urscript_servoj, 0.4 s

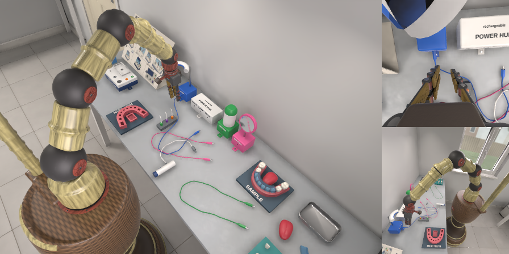R joints -13 36 24 78 -4 34 30, 704 150 88, 12 -2 -99, -23 -97 -1, 30. Torso joints 262. Base. Camera -62 -552 1066, 51 39 -77, 63 -78 2
servoj([-0.2342, 0.6323, 0.4161, 1.3700, -0.0763, 0.6018, 0.5291])
rq_move(197)
set_torso([0.262])
set_base([0.000, 0.000, 0.0000])

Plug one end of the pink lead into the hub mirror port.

servoj([-0.0990, 0.5434, 0.4642, 1.4779, -0.0668, 0.5639, 0.6901])
set_base([0.000, 0.000, 0.0001])
